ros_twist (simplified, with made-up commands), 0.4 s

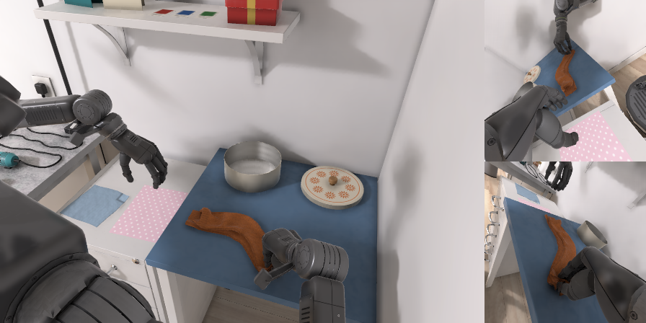R 423 -266 19, 11 15 -98, 56 80 19, 4, tips 15 32 125, 21 50 125, 4 53 126, -12 56 121, -28 55 109. L 424 117 103, 0 0 -100, -27 96 0, 61, tips 15 -9 124, 21 -85 125, 4 -84 125, -12 -85 122, -27 -87 109. Base. Camera -32 -460 681, 69 41 -60, 52 -86 0

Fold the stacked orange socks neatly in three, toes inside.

right_twist: {linear: {x: 0.001, y: 0.002, z: 0.000}, angular: {x: 0.00, y: 0.00, z: 0.00}}
right_gripper: {position: 0.000}
right_thumb: {thumb_x: 0.002, thumb_y: 0.019, thumb_z: -0.005}
right_index: {index_x: -0.002, index_y: -0.007, index_z: -0.005}
right_middle: {middle_x: 0.000, middle_y: -0.007, middle_z: -0.003}
right_ring: {ring_x: 0.000, ring_y: -0.020, ring_z: 0.000}
right_little: {little_x: 0.000, little_y: -0.010, little_z: 0.000}
left_twist: {linear: {x: 0.000, y: 0.000, z: 0.000}, angular: {x: 0.00, y: 0.00, z: 0.00}}
left_gripper: {position: 0.061}
left_thumb: {thumb_x: 0.000, thumb_y: 0.000, thumb_z: 0.000}
left_index: {index_x: 0.000, index_y: 0.000, index_z: 0.000}
left_middle: {middle_x: 0.000, middle_y: 0.000, middle_z: 0.000}
left_ring: {ring_x: 0.000, ring_y: 0.000, ring_z: 0.000}
left_little: {little_x: 0.000, little_y: 0.000, little_z: 0.000}
cmd_vel: {linear: {x: 0.000, y: 0.000}, angular: {z: 0.000}}
